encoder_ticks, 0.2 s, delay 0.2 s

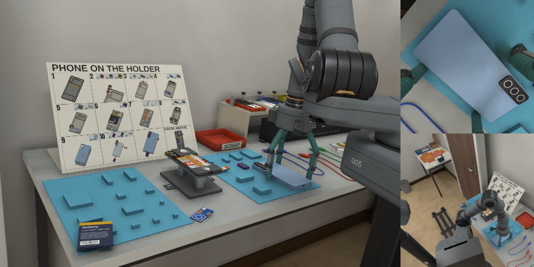R joints 27 86 38 130 -4 13 -42, 86 -334 8, 0 0 -100, 96 26 0, 117. Torso joints 745. Base. Camera 647 439 390, -34 -89 -30, -94 32 10
2354,3031,2480,3531,2004,2200,1576,117,745,0,0,2048

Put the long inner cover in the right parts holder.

2350,3019,2432,3545,1995,2237,1551,117,745,0,0,2048
